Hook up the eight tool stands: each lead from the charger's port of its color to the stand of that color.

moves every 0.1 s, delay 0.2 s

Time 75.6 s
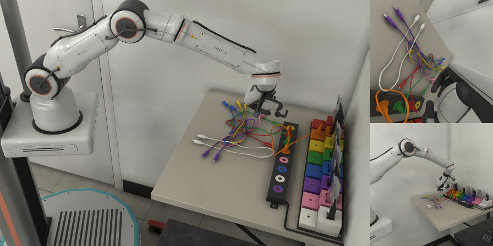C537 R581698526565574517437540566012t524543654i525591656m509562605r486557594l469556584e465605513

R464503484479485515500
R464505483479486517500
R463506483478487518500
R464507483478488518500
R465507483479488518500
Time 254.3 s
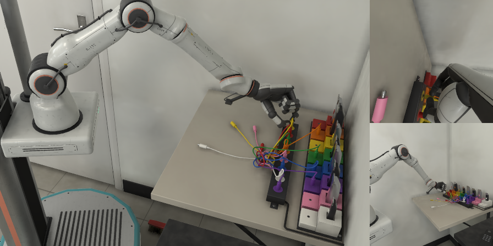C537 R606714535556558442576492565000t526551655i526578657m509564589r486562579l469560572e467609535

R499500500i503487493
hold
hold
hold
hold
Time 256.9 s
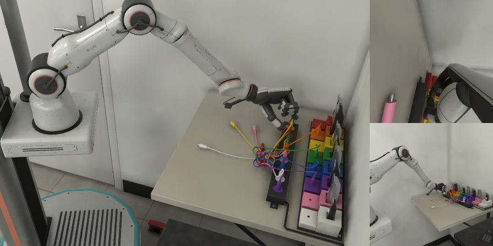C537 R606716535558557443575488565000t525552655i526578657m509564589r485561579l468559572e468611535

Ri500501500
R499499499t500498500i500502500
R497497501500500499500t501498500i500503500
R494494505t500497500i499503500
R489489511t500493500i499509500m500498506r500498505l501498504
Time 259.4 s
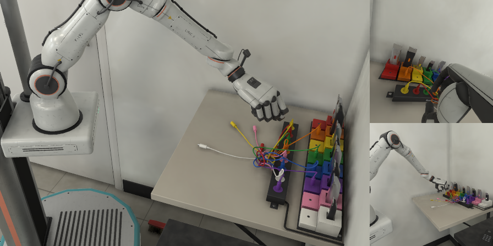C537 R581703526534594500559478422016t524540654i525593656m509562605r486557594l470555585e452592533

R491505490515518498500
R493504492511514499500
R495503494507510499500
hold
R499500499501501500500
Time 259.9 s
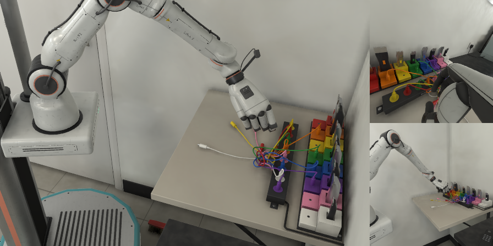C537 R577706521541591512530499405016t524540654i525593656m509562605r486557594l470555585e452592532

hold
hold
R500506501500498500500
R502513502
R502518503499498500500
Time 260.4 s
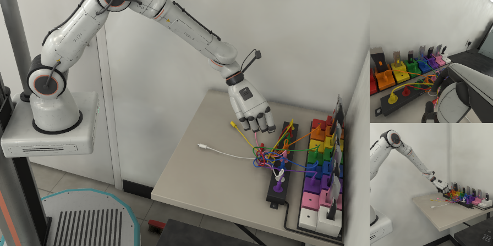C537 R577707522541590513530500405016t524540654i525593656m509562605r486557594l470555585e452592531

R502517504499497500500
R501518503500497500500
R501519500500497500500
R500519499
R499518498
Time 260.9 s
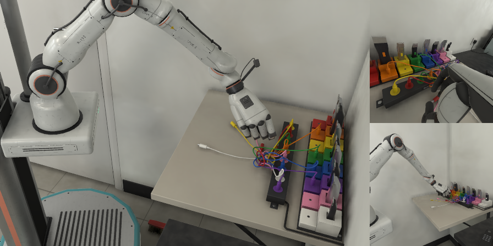C537 R579718523539591514535499406016t524540654i525593656m509562605r486557594l470555585e457597532

R497511492
R495504485
R494499481
R494499481
R496501487
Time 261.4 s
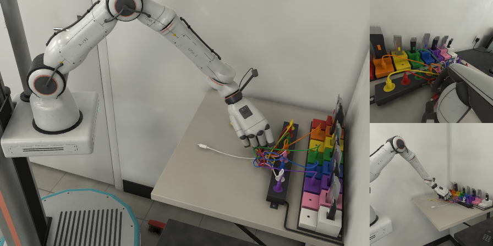C537 R577723518539591514535499406016t524540654i525593656m509562605r486557594l470555585e459598530

R497503492
R498506496500500500500i499499500
R499508498
R499508500
R498507500
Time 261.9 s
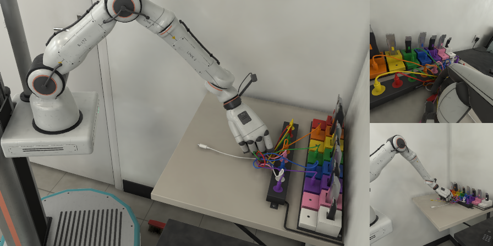C537 R577726514539591514536499407015t524540654i524592656m509562605r486557594l470555585e459599528

R499504500
hold
Rt500500501
Ri500501500
Rt500502501i500498500
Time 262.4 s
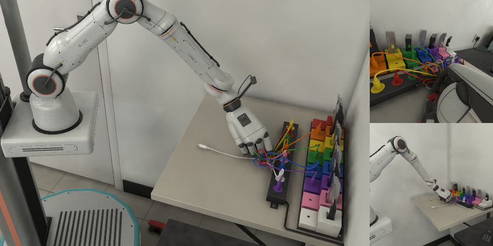C537 R577727514539591514536499407015t525540654i524592656m509562605r486557594l470555585e460599528

R499503499t500504501i501495500
R499503499501500499500
R499503499500500500500t499499500i500495500
Ri500495500
Rt499499500i500495500
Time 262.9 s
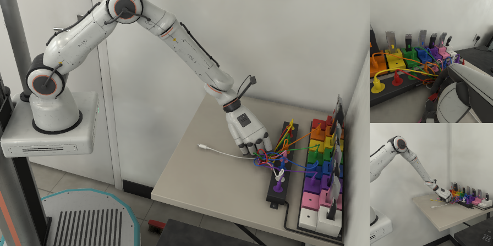C537 R576727514540591515536500407012t525542654i525588657m509562605r486557594l470555585e460599528

R498502499500500499500t500503500i501498499
R498502500500500500500t500510498i501493496m500500497r500501497l500501497
R499502500500500501500t500516496i502488494m500499495r500500496l501501496
R499502499t500516495i502487494r500500496
Ri502490496m500500495r500500496l501501496
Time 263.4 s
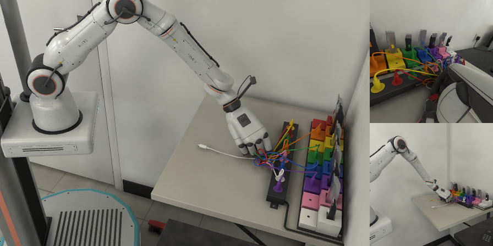C537 R576727514539591515536500407002t526547652i526580654m509561602r486557591l470556582e460600528

Rt501511496i502491496m500500495r500500496
Rt501511496i502490496r500501496l501501497
Rt500512496i501489495m500500496r500501496l500501497
Rt500512496i501488495m500500496r500501496l500501497
Rt500513496i502488495m500500496r500501496l500501497
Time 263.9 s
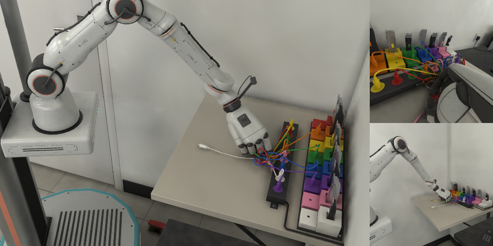C537 R576727514539591515536500407000t526550653i526578654m509561595r486558585l470558577e460600528

Rm500501497r500501496l500501497
hold
Rt501514494i503487493m500502498r499502498l500501498
R499501500
R500499502
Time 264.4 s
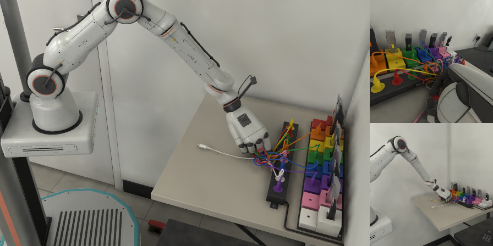C537 R576727514539591515536500407000t525550653i527578655m509562590r486559580l469559573e460599528

R501496504
R502493508
R503488512t501509497i500491496m500501499r500502499
R504483513t501505499i499494498
R505479513499499500500
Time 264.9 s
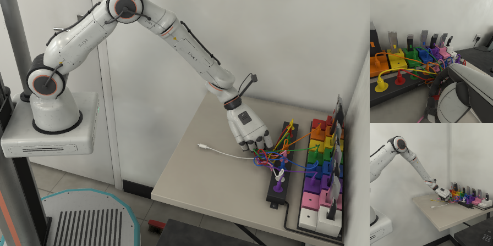C537 R577725517539591515536500407000t525552653i528577656m509564589r486560580l469560572e459599530

R505477513499498501500t501505498
R506475513498495501500t501506498i501493496
R511473514494489500500t500504499i500496499
R515473514491483500500t500505498i500495498
R518476512489481500500t500507497i501493496
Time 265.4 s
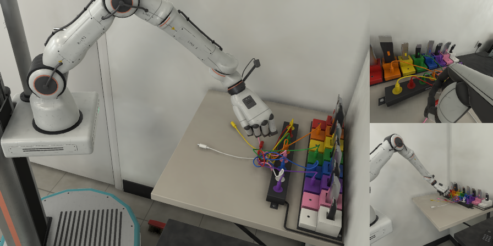C537 R581712525537592513544495410000t525556653i527573655m509564588r486562579l469560572e456595532

R513485506492487499500t501510496i502491495
Rt501511496i502490495
Rt502512495i503488494
hold
R498497499500500500500t501509495i502491494
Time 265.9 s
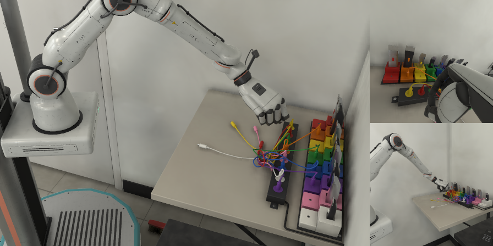C537 R587706528535593510560486421000t525557653i527573656m509564588r486562579l469560572e455595532

R496493499500499501500t501501497i501501497m500498504r500498503l501498503
R492490496t500490501i499513500m500497511r501495507l502495506
R485491491503501501500t500484503i498519501m499498515r500498509l500498508
R481494488506502502500t499486502r500499507l500499506
R480499487508503503500m500500503r500499504l500500504
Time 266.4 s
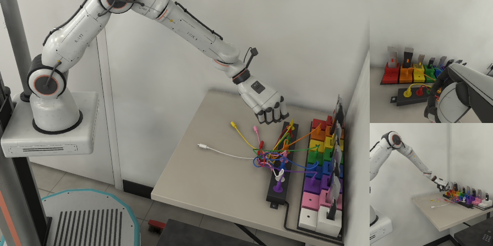C537 R583703526534593511560487421003t525548654i526584655m509561599r486558586l470556578e452592531

R483505489508503503500t500499500m500501503r500500503l501500502
R488507492506503502500r499500503l501500502
R493506495504502501500r499500503l501500503
R497503498502501501500r500500503
Rr500500502
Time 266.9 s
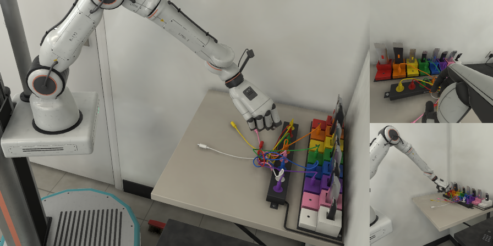C537 R576706522531593521556500417014t524542655i525592656m509562606r485557592l470556584e448588527

R499499500
hold
hold
R500506502
R500513504t500501500
R500518505
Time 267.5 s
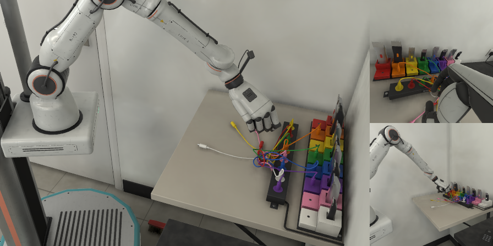C537 R576706522531593521556500417014t524542655i525592656m509562606r486558594l470556584e449589527

R500518504
R500519502
R500519501500501499500
R499519501
R499518499
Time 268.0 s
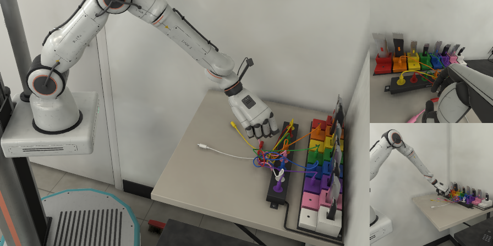C537 R576716524531593521556500417013t524543655i525592656m509562606r486558594l470556584e454594529

R498512493
R497503487
R496499484
R496500485
R497502489
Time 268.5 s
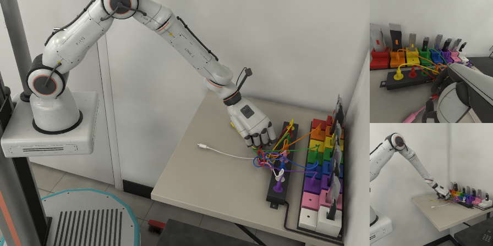C537 R576723520531593521556500417013t524543655i525592656m509562606r486558594l470556584e456595527

R498503493
R499505497i500499501
R499507499i500498500
R499506500
R499504500i499499500
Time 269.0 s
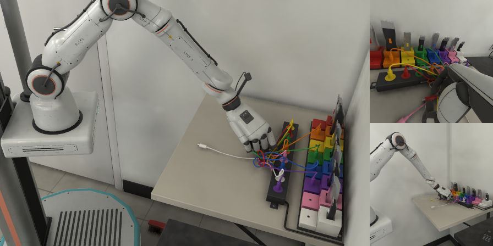C537 R575725517531593521556500417013t524543655i525592657m509562606r486558594l470556584e457596526

R499502500i499499500
hold
hold
hold
Rt500505500i501495500
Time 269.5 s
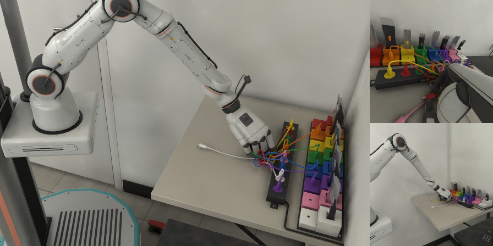C537 R575727517531593520556499417012t524543655i524591657m509562606r486558594l470556584e458597526

R500499500501500499500
R500499500500500500500i501495500
R499499500t500503500i500495500
Ri500495500
R499499500501500499500t500503500i500494500
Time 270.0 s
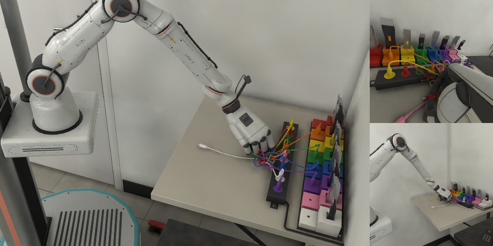C537 R575727517531593520556499417005t524548655i525585657m509562606r486558594l470556584e458597526

R499499500501500500500t500501498i500496498
R499500500500500501500t501507497i502492496m500500496r500500496l500500497
Rt501511495i502488494m500499495l501500496
R499499500r500500496l501501496
Rt501510496m500500495r500500496l501501496
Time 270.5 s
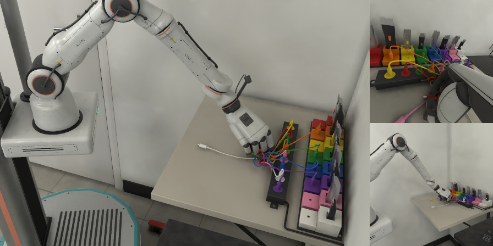C537 R575727517531593521556500417000t525551654i526580656m509562602r486557591l470556582e458597526

R499499499m500500495r500501496
Rt501511495i502491495r500501496l501501497
Ri502490495m500500496r500501496l500501497
Rm500500496r500501496l500501497
R499498500
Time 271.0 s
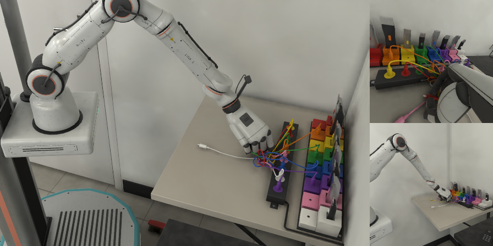C537 R575727517531593521556500417000t525551654i526579656m509562596r486558585l470558577e458597526

R500496501m500501496r500501497l500501497
R501494505
R502493508r499501497l500501498
R503491511m500501498r499502498
R503488513
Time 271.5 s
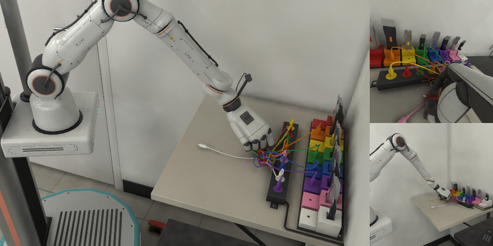C537 R576725519531593521556500417000t525551654i526579656m509563590r486559580l469559573e458597526

R504485513
R504484513
R503486510
R501488507
R500492503
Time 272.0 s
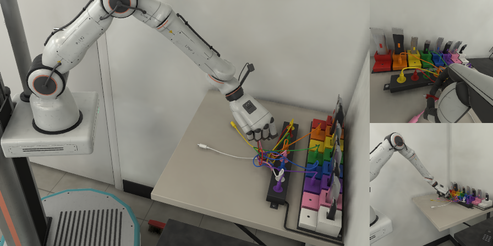C537 R578718525531593520556500417000t525551654i526579656m509564589r485561579l469559572e456595529

hold
hold
hold
R499499500
R501496501499498500500t501513494i502488494
R503491503496494499500i502487494
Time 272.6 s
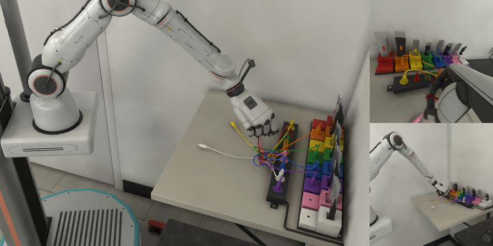C537 R578716526531593521556500417000t525551654i526579656m509564589r485561579l469559572e455594529

R508483506492489499500t501514494
R513476509488483499500t502515493i503486493
R519472510486479499500t502517491i503485491
R523474510485478498500t502518490i503483490
R527477510484477498500t502519490
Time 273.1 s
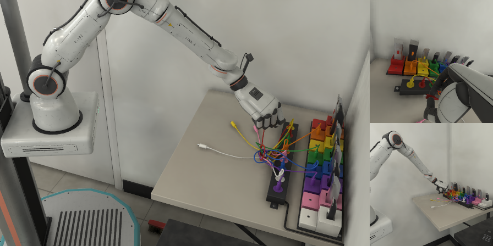C537 R584707529528595512574487434000t525552655i526579656m509564589r485561579l469559572e454593530

R527484510485477498500i502482490
R528488509485477497500
R528493508485478497500
R528494509484478497500t506519491
R527495509483477496500
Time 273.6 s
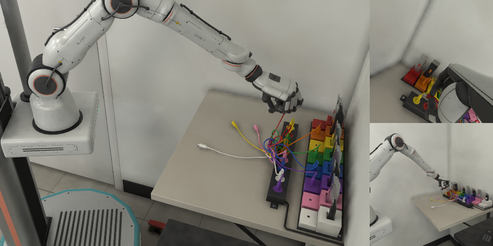C537 R601700534529595493594470483000t522553654i526578657m509564589r485561579l469559572e458598530

R526496509484478496500
R525497508484478496500
R526497508483478496500
R526498508482478495500
R525499508482479495500
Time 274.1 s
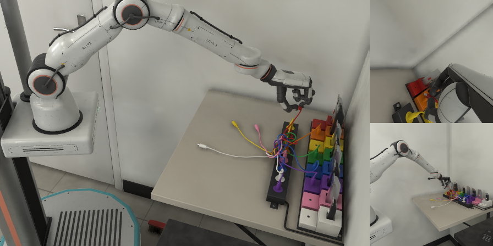C537 R613699538540589478590467529000t523552655i526578657m509564589r485561579l469559572e466606529

R523499508482480495500
R522500507483481495500
R522501507484481494500
R521502506484482494500
R520502506484483494500
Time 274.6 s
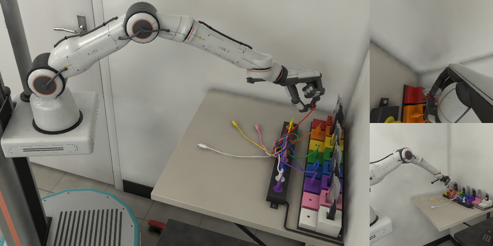C537 R626700541557576468569478569000t524552655i526578657m509564589r485561579l469559572e473617529

R519503505486485494500
R518506503488488494500
R514508501491491495500
R509510500495494496500
R505509500t504515492i503486491m500501500r500501499
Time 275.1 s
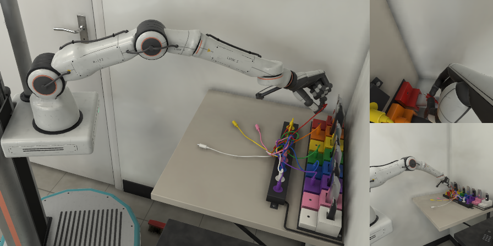C537 R637703543572561466548492588000t524552655i526578657m509564589r485561579l469559572e478631528

R502509500500499499500t503511495i502490494m500501499r500502498l500501499
R500505500500499499500t503510495i502491494r500501499
Rt503512494i502489493
Rt503514493i503487492m500500501l501499500
Rt503516492i503486491l501499501
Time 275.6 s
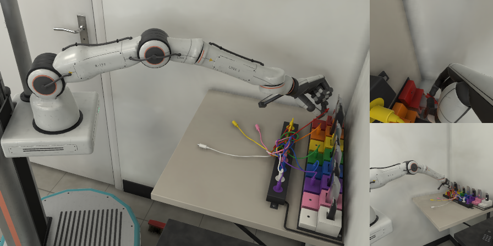C537 R639706544574558468545492589000t525551655i526578657m509564588r486562578l468561571e480635528

Rt503518491i503484490
R499502499t503520490i503482489
R500508498
R500513498t502520490
R500514497
